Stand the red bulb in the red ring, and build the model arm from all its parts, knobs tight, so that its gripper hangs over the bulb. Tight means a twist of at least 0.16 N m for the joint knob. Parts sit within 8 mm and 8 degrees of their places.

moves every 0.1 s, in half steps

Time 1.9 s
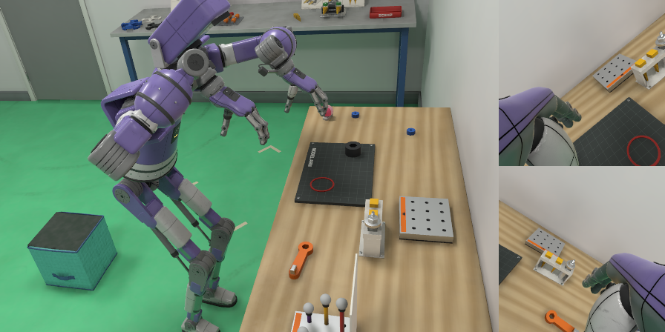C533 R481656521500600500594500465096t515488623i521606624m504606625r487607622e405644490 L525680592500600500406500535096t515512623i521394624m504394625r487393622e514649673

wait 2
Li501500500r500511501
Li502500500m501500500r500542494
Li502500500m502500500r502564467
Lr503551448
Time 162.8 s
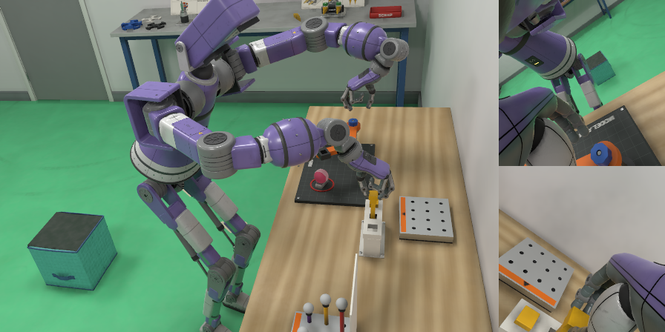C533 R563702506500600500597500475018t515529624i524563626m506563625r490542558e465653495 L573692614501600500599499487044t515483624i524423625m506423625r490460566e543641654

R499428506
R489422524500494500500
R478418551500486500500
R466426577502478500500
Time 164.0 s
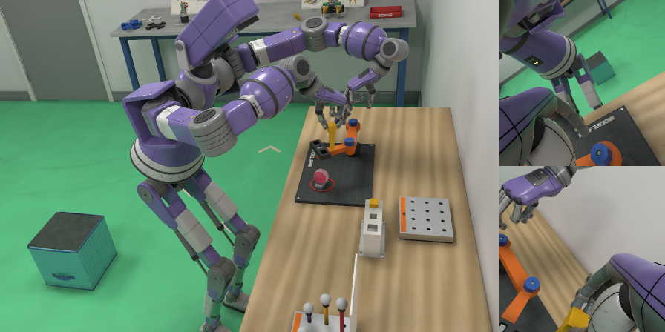C533 R541673557501600502597499523018t515529624i524562626m506563625r490542556e465638496 L573692614501600500599500487044t515483624i524423625m506423625r490460566e543640654

R479512555502486502500
R491510525
R496506507502498500500
hold
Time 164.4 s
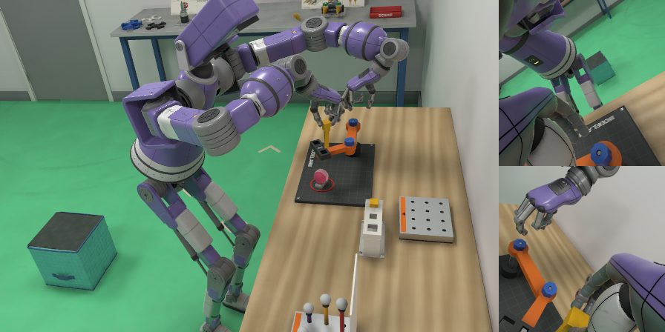C533 R539675562500600503596499527018t515529624i524562626m506563625r490542556e467638498 L573692614501600500599499487044t515483624i524423625m506423625r490460566e543640654

hold
R492502509
R487508516498500500500
R487518516498500498500e498496500
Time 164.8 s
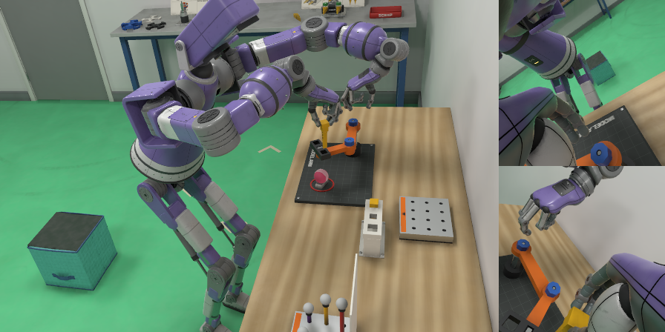C533 R537676564501600502596499527018t515529624i524562626m506563625r490542556e466639498 L573692614501600500599499487044t515483624i524423625m506423625r490460566e543640654

R490528510
R495530505
R500532502
R502536502
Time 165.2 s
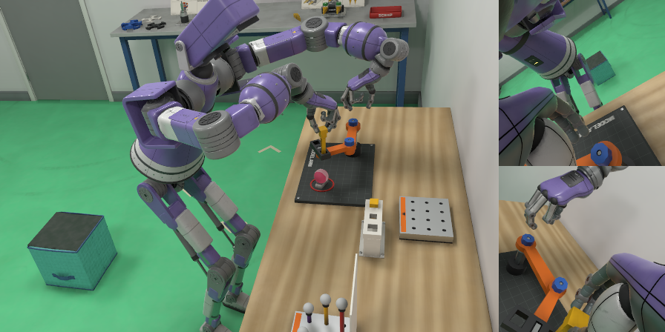C533 R536682565501600502596498527018t515529624i524562626m506563625r490542556e466640497 L573692614501600500599499487044t515483624i524423625m506423625r490460566e543640654

R500540502
R500544500
R500542498
R500536500
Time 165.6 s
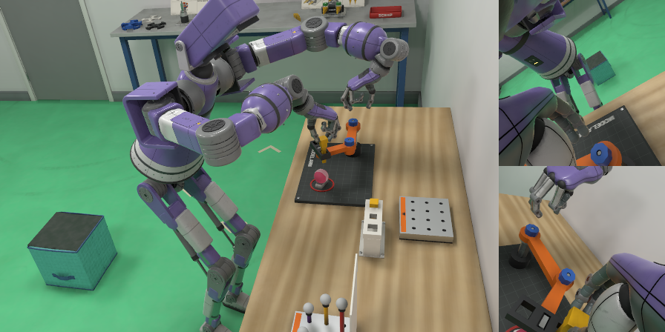C533 R537691565501600503596498527018t515529624i524562626m506563625r490542556e467645497 L573692614501600500599499487044t515483624i524423625m506423625r490460566e543640654

R500530502
R502522500
R502518500
R500518500
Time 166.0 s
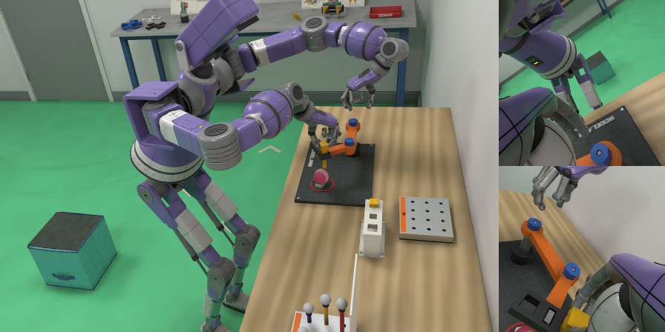C533 R537695565501600503596498527018t515529624i524562626m506563625r490542556e467648496 L573692614501600500599499487044t515483624i524423625m506423625r490460566e543640654

R500518500
R500518500
R500516500
R500510502
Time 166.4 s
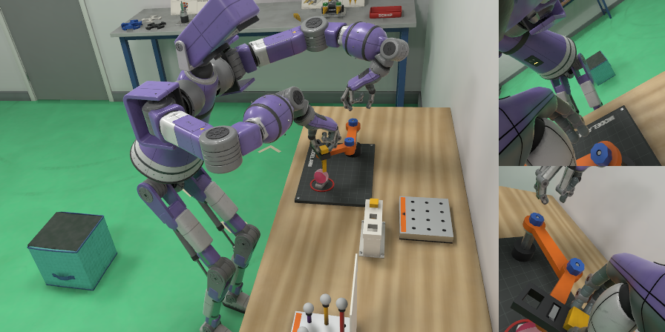C533 R537699565501600503596498527018t515529624i524562626m506563625r490542556e468650496 L573692614501600500599499487044t515483624i524423625m506423625r490460566e543640654

hold
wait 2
Rt501511497i499493498m500495498
R500498498t500499500i500499500m500499500
Ri500501500m500501500
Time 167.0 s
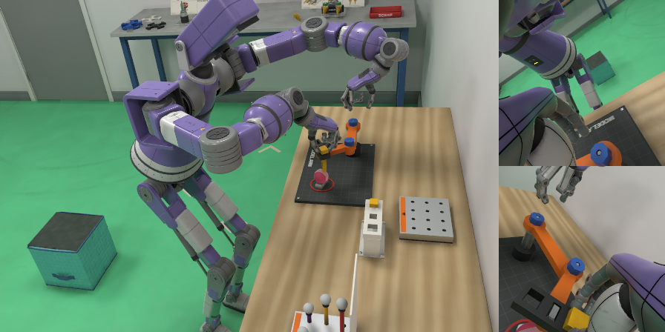C533 R537699565501600503596498527021t515527624i524563626m506563625r490542556e468651496 L573692614501600500599499487044t515483624i524423625m506423625r490460566e543640654

R500498500t500499500i500502500m500502500
Rt500499500i500503500m500503500
Rt500498500i500503500m500503500
Rt500493500i500509500m500508500r500499504
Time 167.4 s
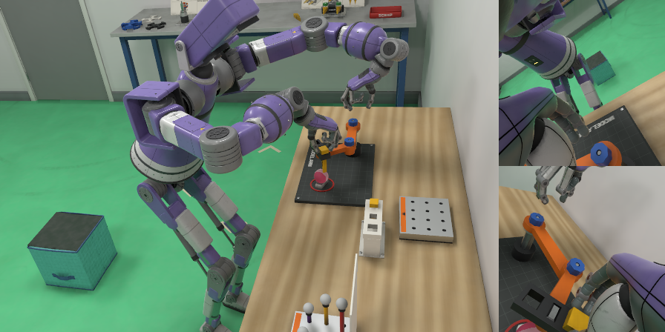C533 R537699565501600503596498527026t515525624i524566626m506567625r490542556e468650496 L573692614501600500599499487044t515483624i524423625m506423625r490460566e543640654

Rt500494500r500498506
Rt500496500r500498506
Rr500499506
R500498500
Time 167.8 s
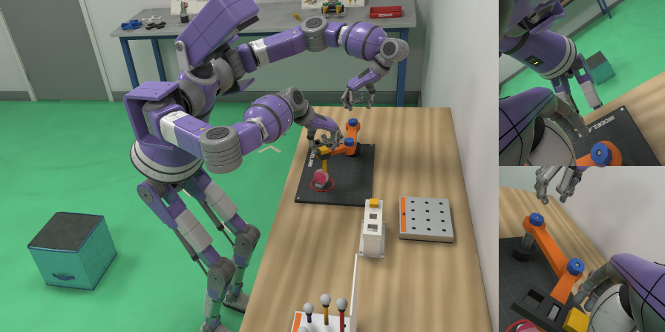C533 R537699565501600503596498527038t515520624i524573626m506573625r490540564e468650496 L573692614501600500599499487044t515483624i524423625m506423625r490460566e543640654

R500484500r500500503
R503470496
R509462486500504500500
R519464467498510500500
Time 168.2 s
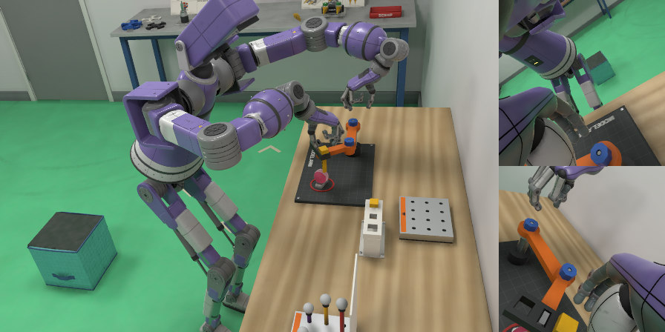C533 R538693563501600502597498525038t515520624i524574626m506573625r490540566e467648496 L573692614501600500599499487044t515483624i524423625m506423625r490460566e543640654

R539470439498520500500
R554484415500528502500e493486496
R563498399500532502500
R564508395498532502500
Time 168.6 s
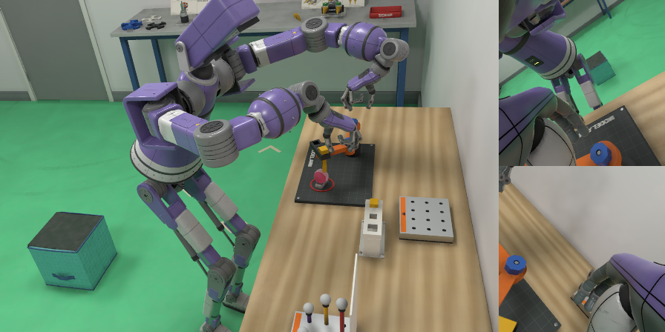C533 R549690545500600502600499505038t515520624i524574626m506573625r490540566e466645495 L573692614501600500599499487044t515483624i524423625m506423625r490460566e543641654

R567520393496534499500
R566532397496534499500
R560544406498530500500
R551550419498526500500 L502500500
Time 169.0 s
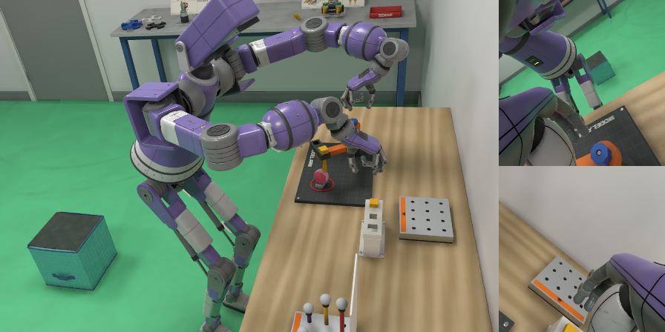C533 R562697525500600500599500483038t515520624i524574626m506573625r490540566e468649497 L573692614501600500599499487044t515483624i524423625m506423625r490460566e543641654

R533554446498518500500
R520548469498510500500 L500500500
R508530489
hold
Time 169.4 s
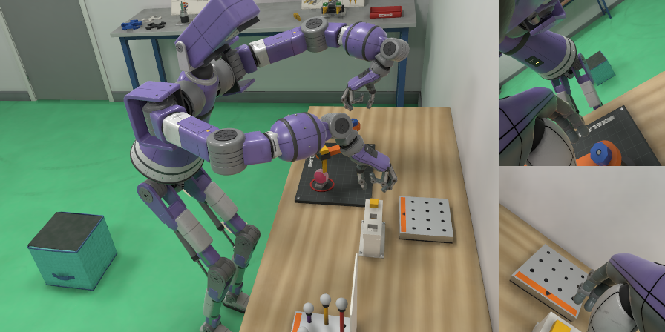C533 R566705519500600500597500477038t515520624i524574626m506573625r490540566e471654499 L573692614501600500599499487044t515483624i524423625m506423625r490460566e543641654

hold
hold
R500512500500502500500
R500526500500504498500
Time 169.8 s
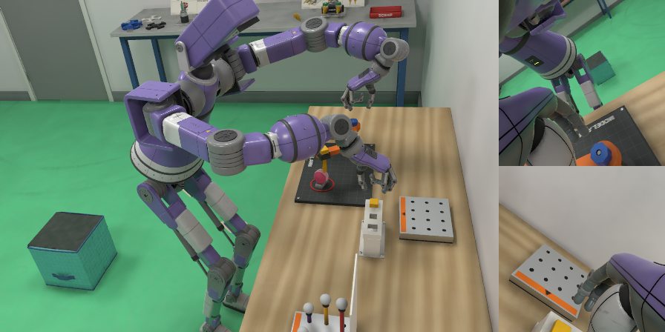C533 R566707519500600500597500476038t515520624i524574626m506573625r490540566e471654499 L573692614501600500599499487044t515483624i524423625m506423625r490460566e543641654

R500544502
R500552500t500503500i500495499m500498500
R500552500t500505500i500493499m500495500
R500540500
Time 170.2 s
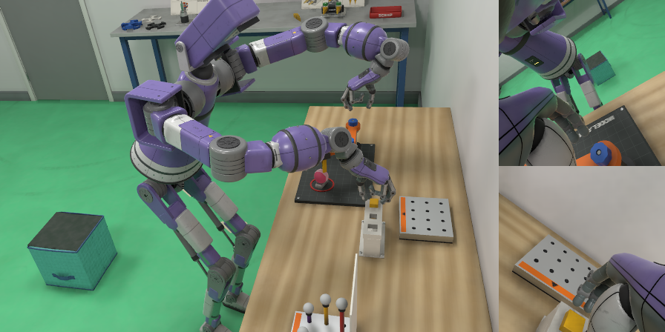C533 R566717519500600500597499475031t515523624i524568625m506570625r490540566e471659499 L573692614501600500599499487044t515483624i524423625m506423625r490460566e543641654

R500524500t500504500i499496500m500495500
Rt500504500i500496500m500495500
Rt500504500i500496500m500495500
Rt500504500i500496500m500495500
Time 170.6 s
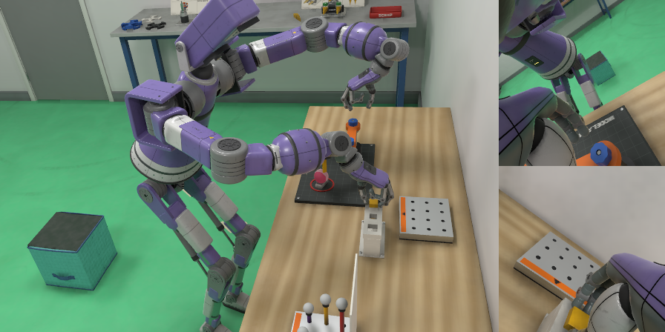C533 R566719519501600500597499475022t515527624i524564625m506565625r490540566e471660499 L573692614501600500599499487044t515483624i524423625m506423625r490460566e543641654

Rt500499500i499500500m501500500
Rt500508498i499497499m500497498r500500499
Rt501517495i499493498m500493497r500500497
Rt502523493i499490497m499490496
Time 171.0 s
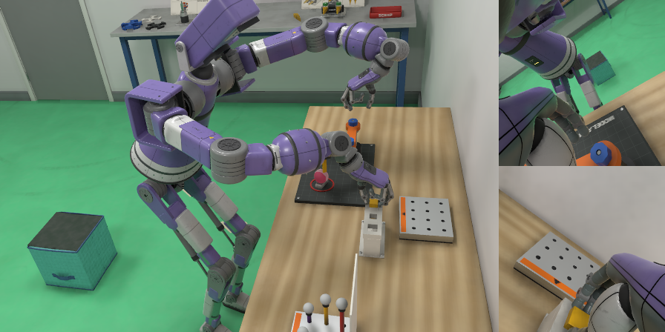C533 R566719519501600500597499475019t515529624i524564625m506564625r490540564e471660499 L573692614501600500599499487044t515483624i524423625m506423625r490460566e543641654

Rt502521493i499490497r500500497
Rt502521493i498488497m499489496r500500497
R500498500i498488496
R500484500r500501497
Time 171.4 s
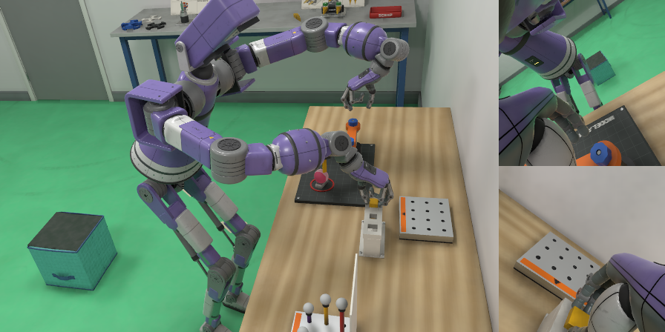C533 R566718519501600500597499475018t515530624i523563625m506563625r490540561e471660499 L573692614501600500599499487044t515483624i524423625m506423625r490460566e543641654

R500468500r500501497
R500448500
R500438500r500501498
R500430500
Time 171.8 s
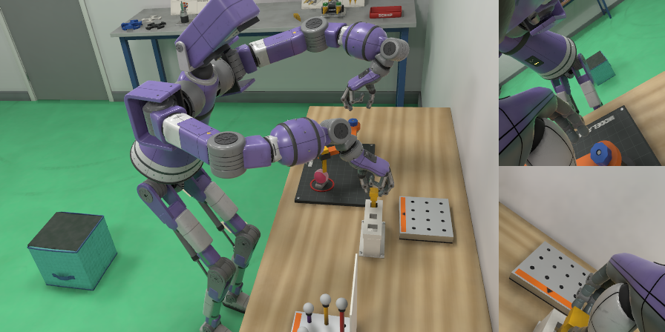C533 R566707519501600500597499475018t515530624i523563625m506563625r490542557e471656498 L573692614501600500599499487044t515483624i524423625m506423625r490460566e543641654

R500430502
R500426502r500501499
R497422504
R490412518500496500500e495450503
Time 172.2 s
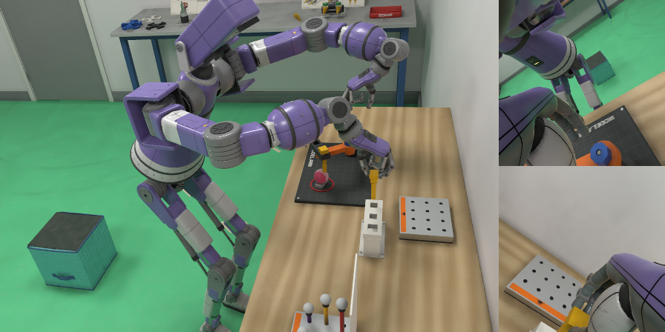C533 R565692519501600500597499475018t515530624i523563625m506563625r490543556e470649499 L573692614501600500599500487044t515483624i524423625m506423625r490460566e543641654

R480404537500490500500
R467406563500484500500
R455420581502480500500
R448438596502478500500
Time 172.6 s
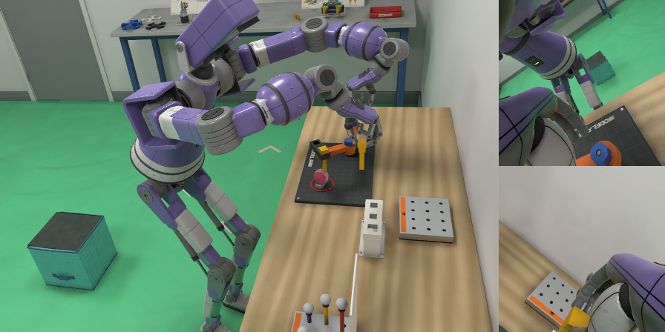C533 R558674533501600500599499487018t515530624i523563625m506563625r490543556e468639499 L573692614500600500599500487044t515483624i524423625m506423625r490460566e543641654

R444452603502476498500
R441466608502474498500
R439478610502474500500
R438490614502474500500
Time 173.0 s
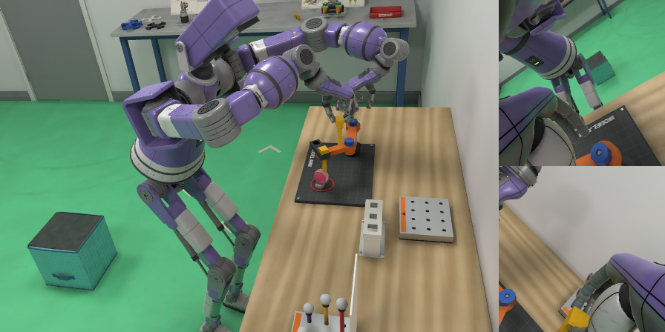C533 R547667552502600501600497502018t515530624i523563625m506563625r490543556e467634500 L573692614500600500599500487044t515483624i524423625m506423625r490460566e543641654

R440500614504472501500e513484517
R442514607504474501500
R448524594502478500500
R464536568502484500500
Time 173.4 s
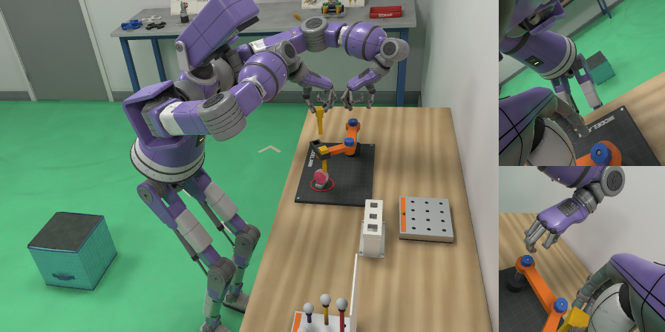C533 R534670576503600503598497522018t515530624i523563625m506563625r490543556e471632504 L573692614501600500599499487044t515483624i524423625m506423625r490460566e543641654

R479538543502490500500
R491526516
R497510505502498500500
R500500500
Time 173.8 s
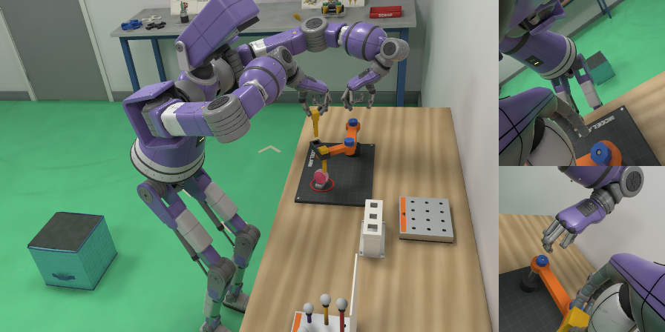C533 R532675580502600504597497524018t515530624i523563625m506563625r490543556e473634505 L573692614501600500599499487044t515483624i524423625m506423625r490460566e543641654

hold
R500500498
R499510496500496500500
R497522495500492500500t501521493i499489497
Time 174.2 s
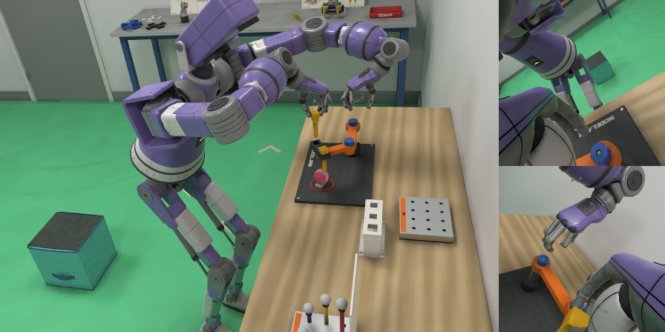C533 R532676579502600504596497526018t515530624i523563625m506563625r490543556e473635504 L573692614501600500599499487044t515483624i524423625m506423625r490460566e543640654

R499530496
R500532498
R500536500
R500542502
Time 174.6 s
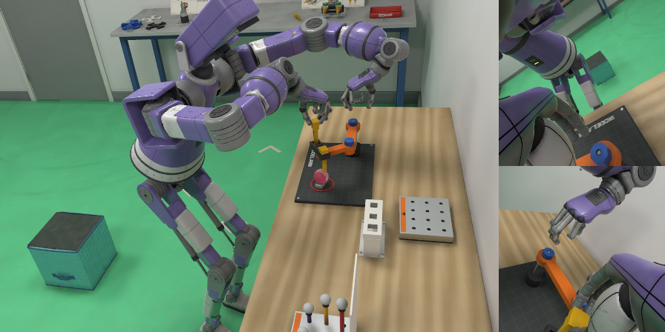C533 R532682579502600504596497528018t515530624i524563625m506563625r490543556e473639503 L573692614501600500599499487044t515483624i524423625m506423625r490460566e543641654

R502544502
R502546502
R502542500
R500536500
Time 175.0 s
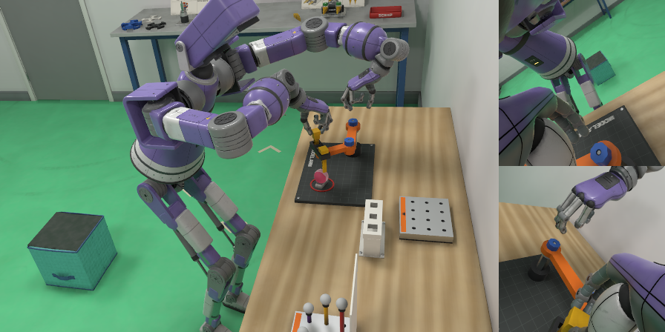C533 R532692579502600504596497528018t515530624i524563625m506563625r490543556e474644502 L573692614501600500599499487044t515483624i524423625m506423625r490460566e543641654

R500528500
R500522500
R502518500
R500520500
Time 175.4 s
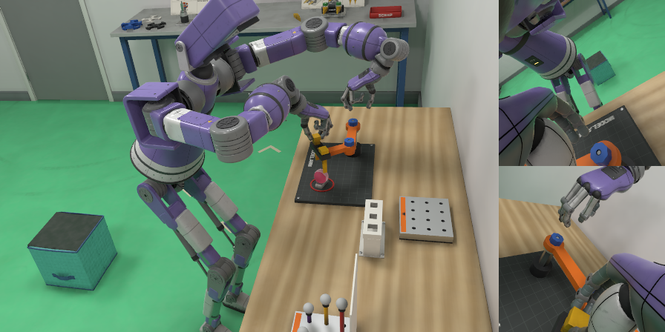C533 R533697580502600504596497528018t515530624i524563625m506563625r490543556e474647502 L573692614501600500599499487044t515483624i524423625m506423625r490460566e543640654

R500520500
R500518500
hold
R500504500
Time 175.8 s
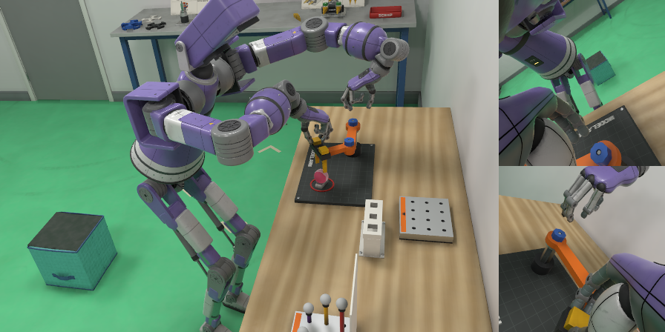C533 R533699580502600504596497528018t515530624i524563625m506563625r490543556e475650502 L573692614501600500599499487044t515483624i524423625m506423625r490460566e543641654

hold
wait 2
R504500503
R505500505t501516495i499492497m500492497
Rt500506499i500497499m500497499
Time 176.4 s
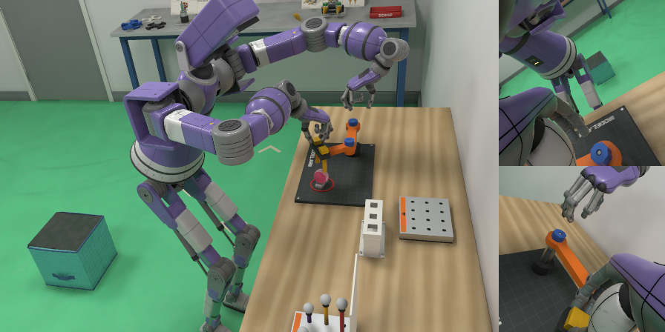C533 R533700580502600504596497528019t515529624i524563625m506563625r490543556e475650503 L573692614501600500599499487044t515483624i524423625m506423625r490460566e543641654

Rt500499500i500501500m500501500
R502498500i500502500m500502500
Rt500499499i500503500m500503500
R500500500t500499500i500503500m500503500
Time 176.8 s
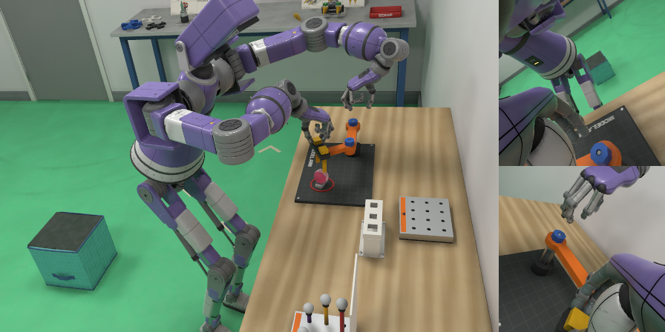C533 R533699580502600504596497528023t515527624i524565625m506565625r490543556e475649503 L573692614501600500599499487044t515483624i524423625m506423625r490460566e543641654

Rt500495500i500506500m500506500r500499501
Rt500493500i500508500m500507500r500499505
Rt500495500i500506500r500498506
Rr500498506
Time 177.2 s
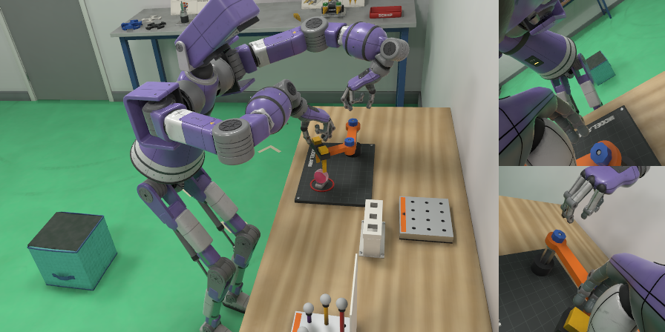C533 R533699580502600504596497528037t515521624i524573625m506572625r490541560e475650503 L573692614501600500599499487044t515483624i524423625m506423625r490460566e543641654

R500498500r500499505 L500500500500496500500
R500484500 L495496503500474500500
R498466498t501498500i500502500m500503500e497470504 L491492506500448500500
R494444489498504500500t501492500i500508500m500508500r500500501e487458493 L488490508500432500500
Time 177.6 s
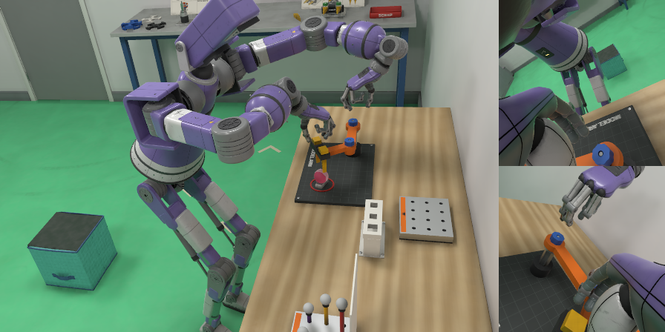C533 R533697580502600504596497528038t514520624i524573625m506573625r490540565e475647503 L572692615501600500600499499044t515483624i524423625m506423625r490460566e542641659

R485428474498508500500t500487500i500513500m500513500 L488490508500428500500
R470426445498516502500t500484500i500516500m500516500 L488490508498430502500e478496569
R457430420497522504500 L489488506498430500500
R451448408495526503500 L487490505500430500500
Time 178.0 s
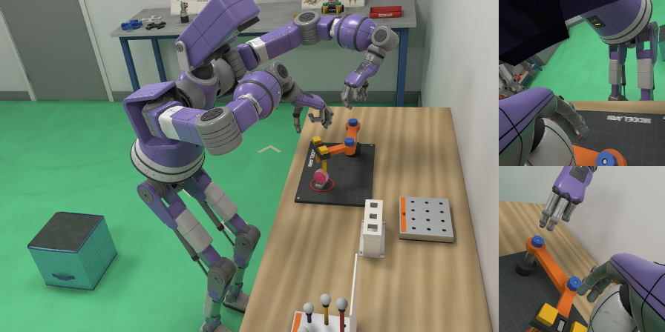C533 R529683572502600503598497520067t515506624i524589626m506588625r490540566e466638497 L570689616500600500588499548044t515483624i524423625m506423625r490460566e538640673

R451466410495526503500 L486492507500430500500
R462486427495522503500 L488490508498430500500
R473500450497516504500 L488492508498428500500e457508569
R487506475 L488492508498428502500
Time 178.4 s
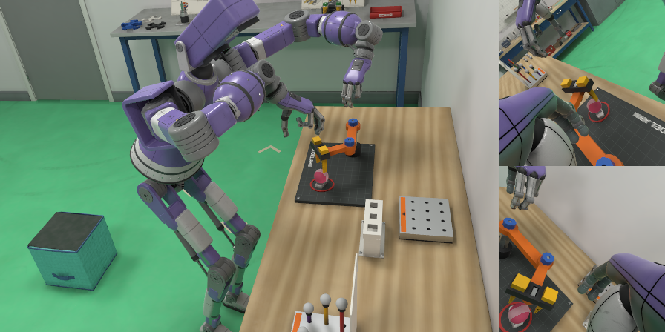C533 R520677556501600500600499503075t515502624i524592625m506592625r490540566e453636490 L567687617501600501554499584044t515483624i524423625m506423625r490460566e530642687

L488492508498428502500
L488492508500430500500
L489492506500430500500
L487494505500430500500
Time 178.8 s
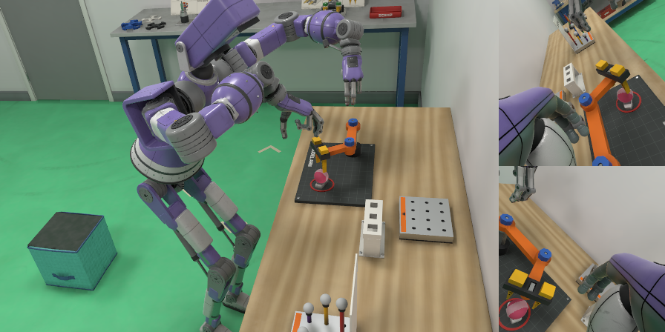C533 R519678554500600500600500502075t515502624i524592625m506592625r490540566e453637490 L565686619500600501506499600044t515483624i524423625m506423625r490460566e521646699

L487496505500430502500
L488500508498432502500
L491504506498442500500
L495504503500462500500
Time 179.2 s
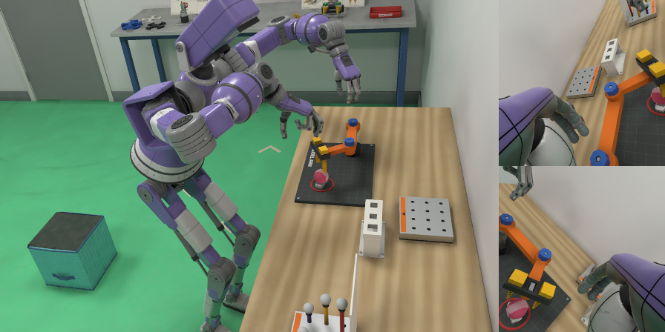C533 R519678554500600500600500502075t515502624i524592625m506592625r490540566e453637490 L562686620500600500454500589044t515483624i524423625m506423625r490460566e515651705

hold
L500500500
hold
hold
